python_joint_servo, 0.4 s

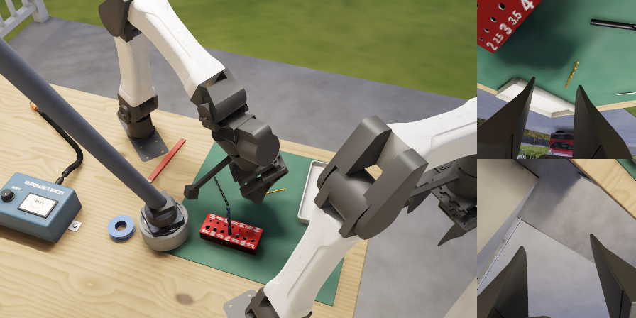R joints 0 24 76 80 89 0, 395 -296 116, 0 2 -100, 1 100 2, 75. L joints 74 11 109 44 112 57, 188 -38 53, 44 -15 -88, 25 97 -4, 49. Camera -107 -538 819, 31 58 -75, 88 -48 -2
right.servo_j([-0.002, 0.415, 1.330, 1.391, 1.548, 0.008])
right.gripper.move(0.075)
left.servo_j([1.294, 0.186, 1.894, 0.768, 1.963, 0.997])
left.gripper.move(0.049)

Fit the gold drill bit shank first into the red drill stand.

left.servo_j([1.263, 0.174, 1.961, 0.693, 1.990, 0.975])
left.gripper.move(0.019)
